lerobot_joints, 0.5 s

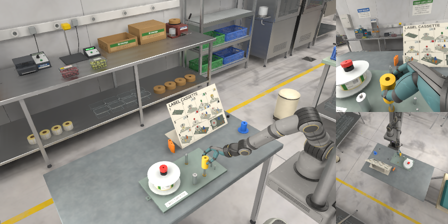R joints -89 31 -42 122 11 -20 78, 414 386 127, 16 73 -66, 98 -21 0, 28, tips 12 18 104, 17 59 105, 3 60 105. Torso joints 581. Base. Camera -258 1069 1062, 69 -47 -55, -59 -81 -4
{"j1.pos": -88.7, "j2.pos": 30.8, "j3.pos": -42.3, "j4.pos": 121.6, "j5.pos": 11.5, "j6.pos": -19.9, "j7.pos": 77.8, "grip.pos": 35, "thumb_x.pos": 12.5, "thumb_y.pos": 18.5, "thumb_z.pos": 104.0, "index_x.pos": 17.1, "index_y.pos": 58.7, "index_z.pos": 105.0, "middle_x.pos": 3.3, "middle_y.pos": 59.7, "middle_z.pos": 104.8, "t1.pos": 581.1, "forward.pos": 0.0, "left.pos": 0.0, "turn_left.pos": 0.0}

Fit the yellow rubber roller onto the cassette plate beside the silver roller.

{"j1.pos": -85.2, "j2.pos": 37.5, "j3.pos": -37.9, "j4.pos": 120.9, "j5.pos": 12.0, "j6.pos": -25.3, "j7.pos": 80.4, "grip.pos": 17, "thumb_x.pos": 14.0, "thumb_y.pos": 37.8, "thumb_z.pos": 98.4, "index_x.pos": 17.5, "index_y.pos": 46.2, "index_z.pos": 101.9, "middle_x.pos": 3.7, "middle_y.pos": 52.2, "middle_z.pos": 102.3, "t1.pos": 581.2, "forward.pos": 0.0, "left.pos": 0.2, "turn_left.pos": 0.0}
